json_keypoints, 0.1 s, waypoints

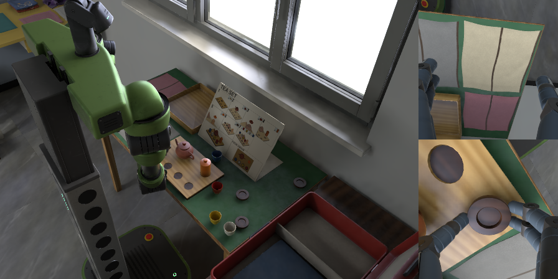R 298 195 39, 0 1 -100, -87 50 0, 50, tips 0 -33 145, 12 34 147, -12 34 147. L 267 622 224, 0 0 -100, -9 100 0, 126, tips 0 75 145, 12 -74 147, -12 -74 147. Base. Camera -243 -979 1338, 42 59 -69, 81 -58 0
{"right": {"points": [298.4, 194.4, 159.3, 328.4, 177.5, 39.1, 267.7, 212.5, 39.5], "thumb": [0.0, -33.5, 145.2], "index": [11.5, 33.8, 146.8], "middle": [-11.5, 33.6, 146.9]}, "left": {"points": [267.4, 622.1, 344.1, 261.1, 694.6, 223.9, 273.6, 549.1, 224.3], "thumb": [0.0, 75.2, 145.4], "index": [11.5, -74.1, 146.5], "middle": [-11.5, -74.1, 146.5]}, "base": [0.0, 0.0, 0.000]}

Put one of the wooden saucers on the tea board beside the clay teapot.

{"right": {"points": [298.5, 195.0, 153.3, 322.0, 181.3, 33.2, 274.2, 208.7, 33.4], "thumb": [0.0, -24.0, 143.4], "index": [11.5, 25.2, 145.6], "middle": [-11.5, 25.2, 145.7]}, "left": {"points": [267.5, 621.3, 344.4, 261.3, 694.0, 224.3, 273.9, 548.4, 224.5]}, "base": [0.0, -0.4, 0.000]}
